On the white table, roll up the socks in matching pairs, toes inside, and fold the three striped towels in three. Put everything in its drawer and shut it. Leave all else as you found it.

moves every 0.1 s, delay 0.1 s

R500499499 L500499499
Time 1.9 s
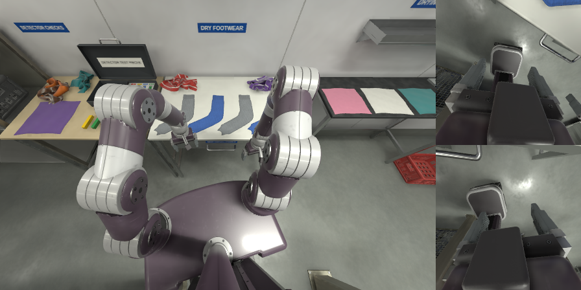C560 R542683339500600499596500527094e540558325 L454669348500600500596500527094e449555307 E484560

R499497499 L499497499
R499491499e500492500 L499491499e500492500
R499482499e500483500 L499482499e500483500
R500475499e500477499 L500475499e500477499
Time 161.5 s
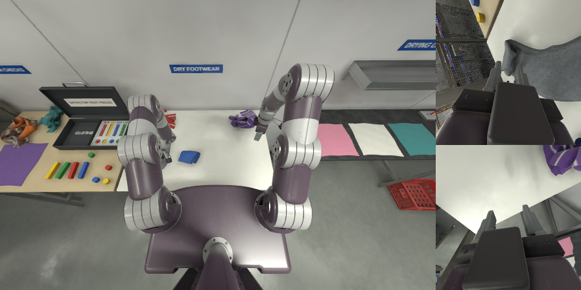C560 R552672367500600500535500594060e548557327 L395693332441568457555573540031e434587340 E500560

L495496496510500486500
L493497494510500486504
L493496494510500487500
L494496494509500487504
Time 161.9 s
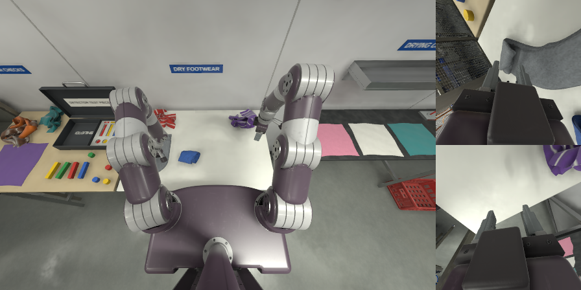C560 R553672367500600500535500594060e548557327 L394692331454582467567557548039e425576333 E500560

L494498494509499486500
L494499495510499486506
L495500495510500486500
L497500495510500486505
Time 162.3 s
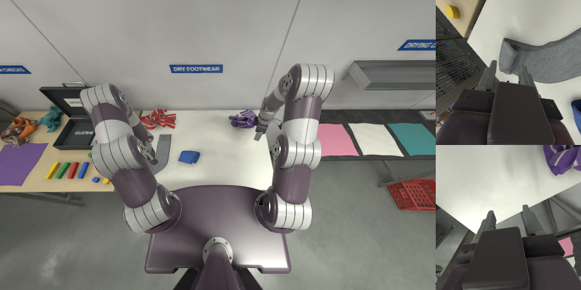C560 R553672367500600500535500594060e548557327 L391691329471593479576536555049e415570325 E500560

L498501496510500486500
L498502497509500488500
L498502498506500492500
Re500501500 Le496502494
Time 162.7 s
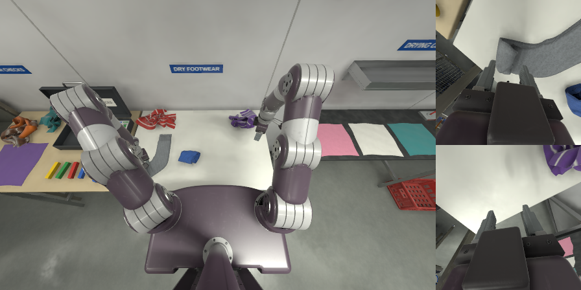C560 R553672368500600500535500594060e549557327 L390692328489599492580514558054e406568320 E500560

hold
Re500500500 Le507503494
Re500501501 Le508503492
Re499501501 Le508504492
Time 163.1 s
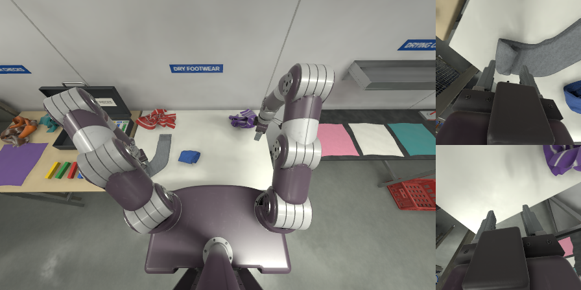C560 R553671368500600500535500594060e548557327 L390692328490599493581512558054e408569316 E500560

Re500502501 L501499498500500500505e506503492
Re500500500 L501501498503500495500e493501495
L500503498507500490509
L498506497508500488500
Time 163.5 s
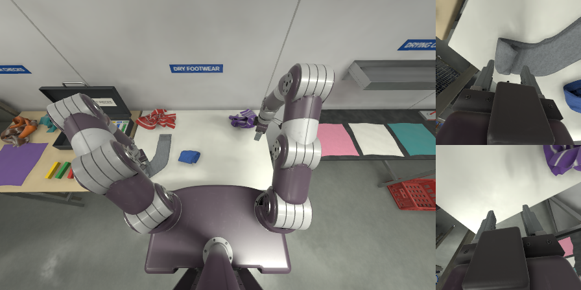C560 R552671368500600500535500594060e548557327 L390692328495600496581507558065e405569314 E500560

L497507497509500488500
L498504499508500491500
L500500500505500495500
hold
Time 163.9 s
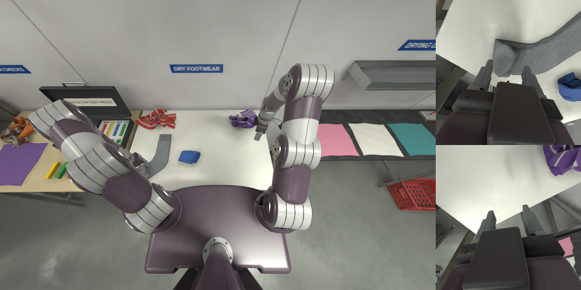C560 R553671368500600500535500594060e549557327 L389695327509599506581489558065e399572310 E500560

hold
hold
L492507493501500499484
L484515488502500497483
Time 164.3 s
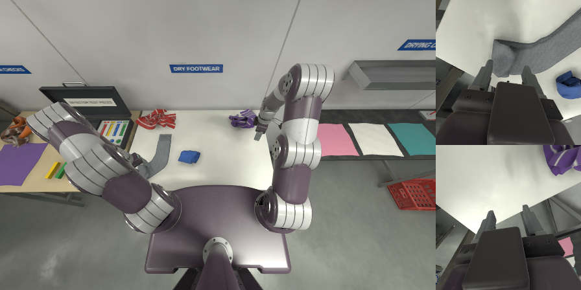C560 R553672368500600500535500594060e548557327 L388695327510599507581488558062e397573309 E500560

L487517490503500497500
L496515496502500498500
L502513499501500498500
L503511501501500499500
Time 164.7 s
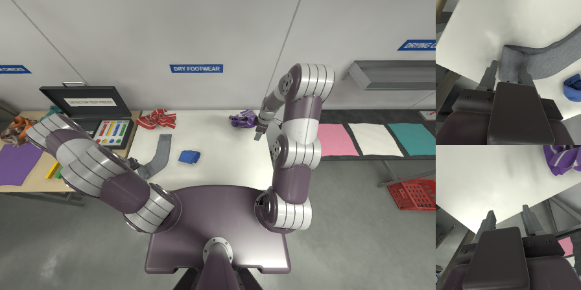C560 R553671368500600500535500594060e549557327 L384702325515598510580482558048e393580307 E500560

L502506500
hold
hold
hold
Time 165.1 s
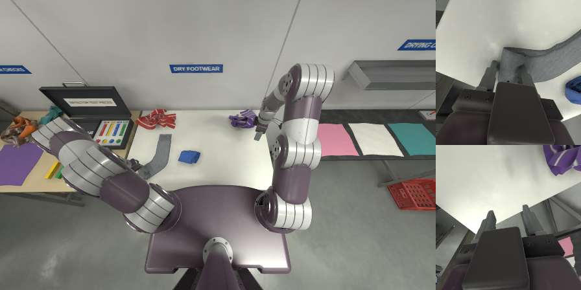C560 R553671368500600500535500594060e548557327 L384705325515598511580482557047e392582307 E500560

L501501500501500499493
L502500500502500498487
L502500501502500497500
L502500501502500497492
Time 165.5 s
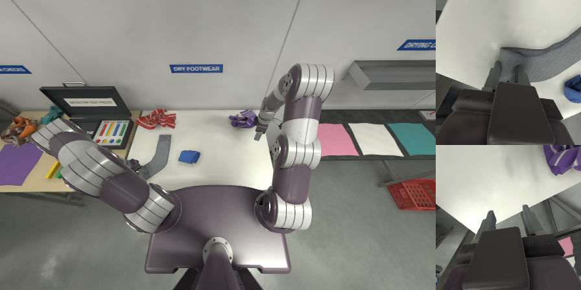C560 R553671368500600500535500594060e548557327 L385705325518598513579478557035e392582306 E500560

L502500501502500497500
L503499500502500497490
L503499500503500497490
L503499500504500495491
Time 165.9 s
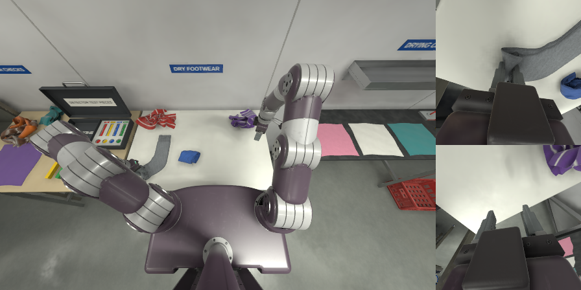C560 R553671368500600500535500594060e548557327 L386704326522596516578473556018e391583305 E500560

L502499501504500494500
L502499501504500494495
L503499501505499495495
L504499500504499495495
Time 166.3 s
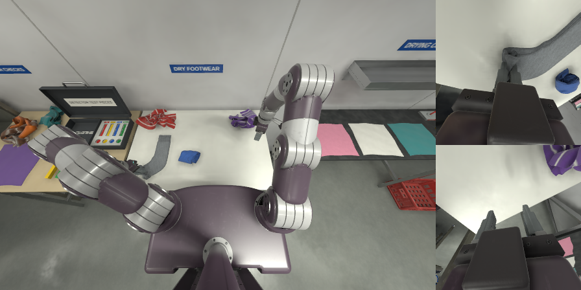C560 R553671368500600500535500594060e549557327 L386704326530593522575463554009e389585302 E500560

L503499499503500496495
L501499499
hold
hold
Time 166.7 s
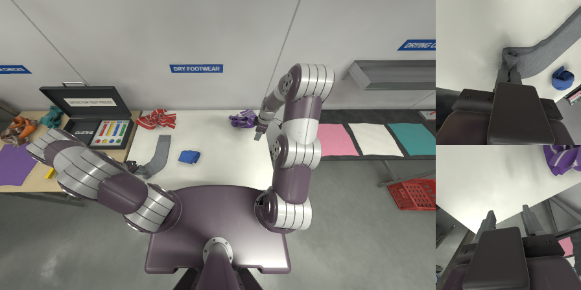C560 R553671368500600500535500594060e549557327 L387704326533591524574459553009e388586301 E500560

hold
Re500500500 Le505502499
Re500500500 Le508504497
Re500500500 Le509505496
L501498499498500502500
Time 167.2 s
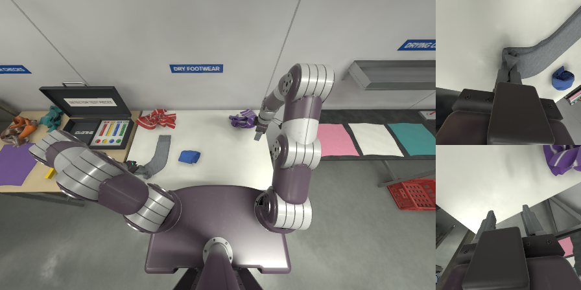C560 R553671368500600500535500594060e549557327 L387704326533591524574459553009e390587300 E500560

L500496499496499506500
L499494499494499509500
L499493498493499510500
L500493498492499511500
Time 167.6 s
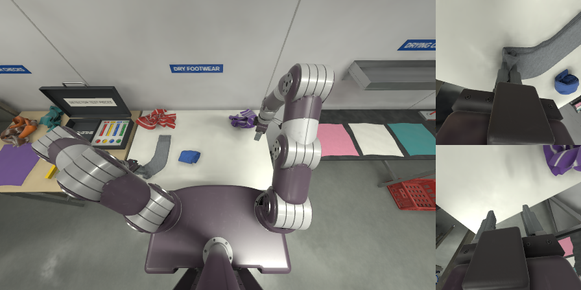C560 R553671368500600500535500594060e549557327 L386702326522596517577472557009e394583302 E500560

L500494498492499511500
L500494498492499511500e514489513
Re500500500 L500494499492499511500e513489515
Re501500500 L501494498491498512500e511489519
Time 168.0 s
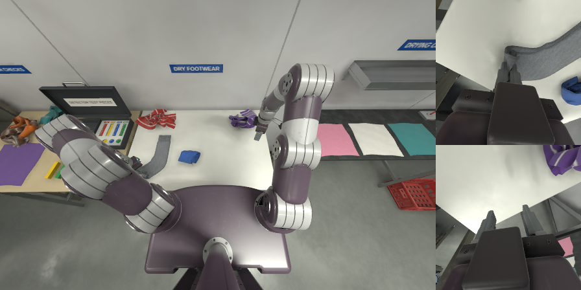C560 R553671368500600500535500594060e548557327 L386700326506600506579491561009e400577307 E500560

L502494499491498512500
L502494501492498511500
L501494501492498512500
L500494499491498513500e525504506
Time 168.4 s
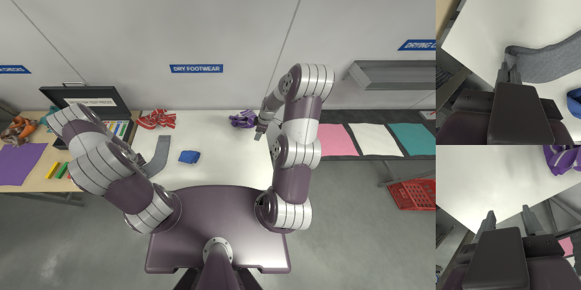C560 R553671368500600500535500594060e549557327 L387698326490599494577511562008e408575312 E500560

Re500500500 L500495499491498513500e524506507
L501497500491498513500
L503499501490497513500
L504499502490497513500
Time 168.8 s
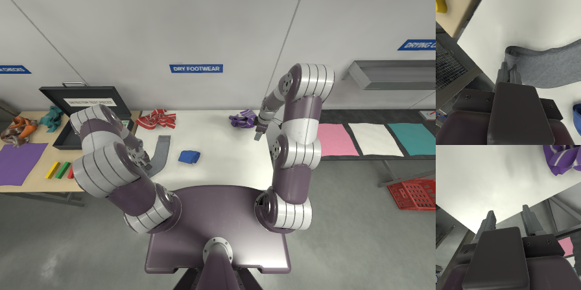C560 R553671368500600500535500594060e548557327 L387697326473594480571533562008e417579316 E500560

L506499503490498513500
L508500504489499514500
L508500504489499514500
L508501504490498513500
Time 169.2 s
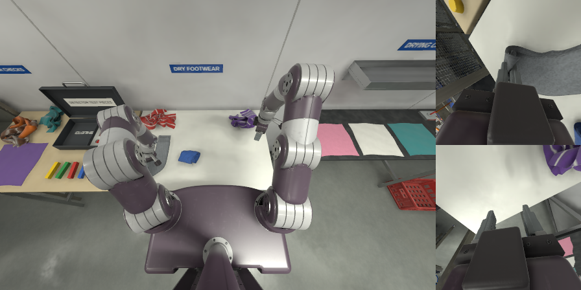C560 R553671368500600500535500594060e548557327 L390697328456583466561555556008e426586323 E500560

L508503504490498512500
L508505504490499510500
Re499501501 L506505503492500508500e510520520
Re499501501 L505505503494500507500e505513527
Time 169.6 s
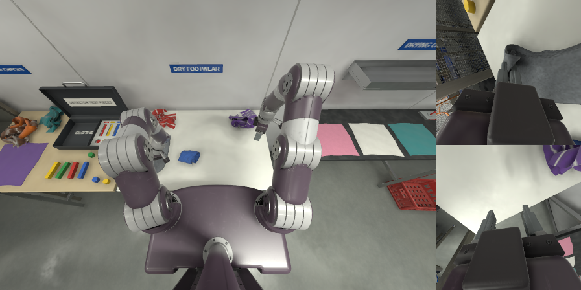C560 R553671367500600500535500594060e548557327 L393699330446570454551571549008e432595330 E500560

Re499501501 L504505502495500506500e503509534
Re499501501 L504504500496500504500e502506529
L502502498498500502500e501504514
Le501503504
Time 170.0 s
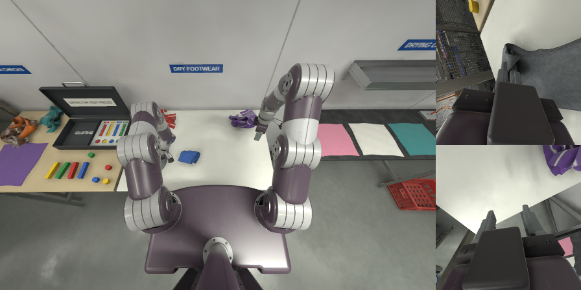C560 R553672367500600500535500594060e548557326 L394701330442564450546577545008e433598340 E500560

hold
hold
hold
hold
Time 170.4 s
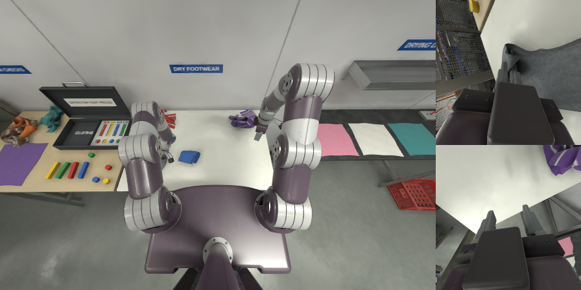C560 R553672367500600500535500594060e548557327 L394701331442564450546577545008e433598341 E500560

L500499500
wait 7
L500499499
hold
hold
L498498498500500501510
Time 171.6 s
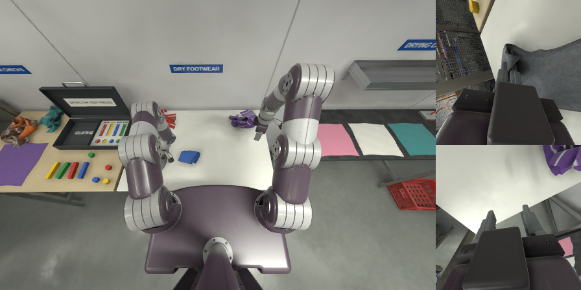C560 R553672367500600500535500594060e548557327 L394701331442564450546577545008e433598341 E500560

L497497496500500501518
L498496496500500500500
L500495498
L505490504501500499500
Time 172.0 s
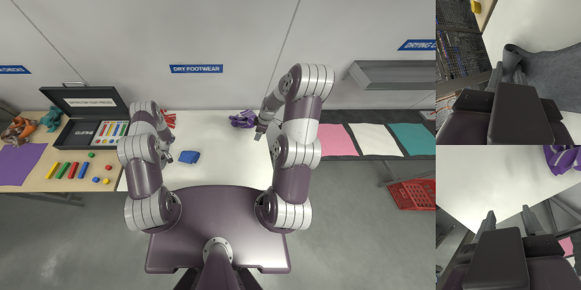C560 R553672367500600500535500594060e548557327 L393700330442564450546577545026e432597340 E500560

L511486509503500497505
L515484512504500497500
L514484511504500496505
L508488505505500494500
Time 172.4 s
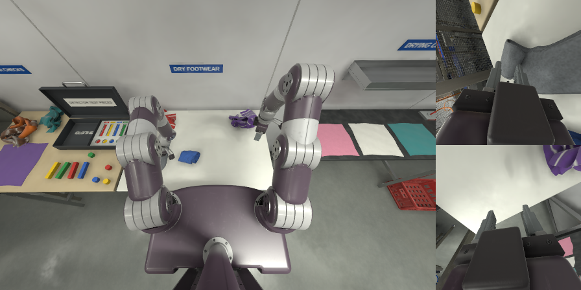C560 R553672367500600500535500594060e548557327 L398694335444569454549572548036e435589339 E500560

L501492500508499491505
L497494496510499490500
L495494496510500489504
L495495495510500489500
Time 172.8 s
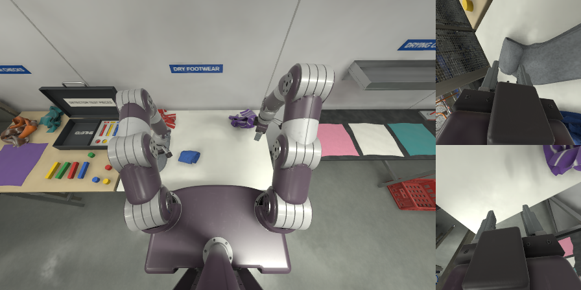C560 R553672367500600500535500594060e548557327 L398691334455581463558558557045e431579334 E500560

L495496495510500490505
L495497495510500490500
L495498495510500490506
L496499495511500489500
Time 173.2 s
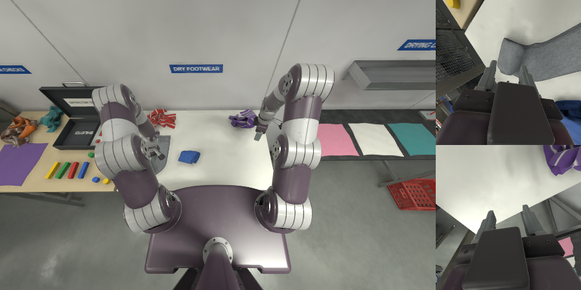C560 R553672367500600500535500594060e548557327 L396690333468592476566540564056e423571327 E500560

L496500496511500488507
L497501495511499488500
L498503495511499488506
L498504496512500488500
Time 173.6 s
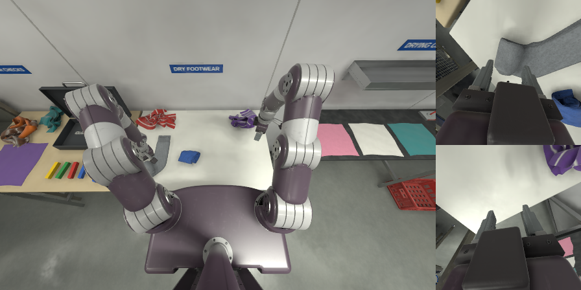C560 R553672368500600500535500594060e548557327 L395691331484598492570517569069e414568321 E500560

L497505497512500488506
L496505498511500490500
L498506497509500492500
L501505497507500492500
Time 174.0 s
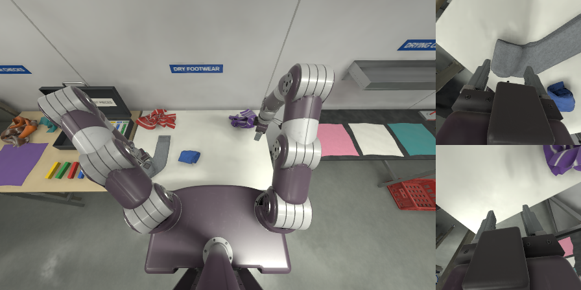C560 R553672368500600500535500594060e549557327 L393693331498600507571496570075e402568318 E500560

L501502498504500494500
L501499498
hold
hold
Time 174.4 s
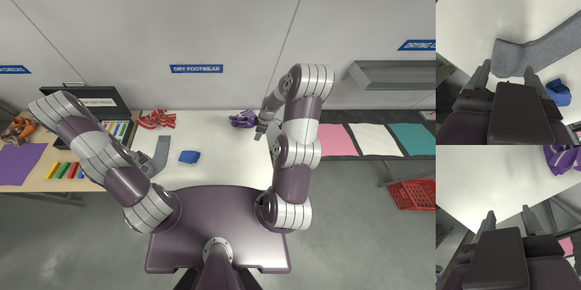C560 R553672368500600500535500594060e549557327 L393694330504599511571490570075e399568316 E500560

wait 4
L501499498
hold
hold
L500501498501501500485
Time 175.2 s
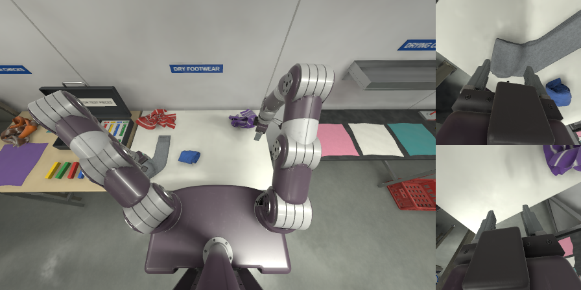C560 R553672368500600500535500594060e548557327 L393694330504599511571490570075e399568316 E500560

L495506495503504500500
L490512492505506499497
L492515493505505499500
L497516496503502499500
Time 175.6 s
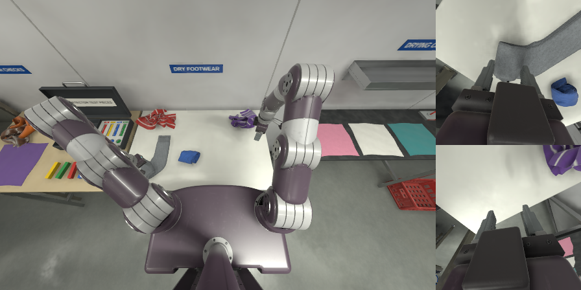C560 R553672368500600500535500594060e549557327 L390699328506599516575485564058e393573314 E500560

L500516499502500499500
L502514500
L502508500501500499500
hold
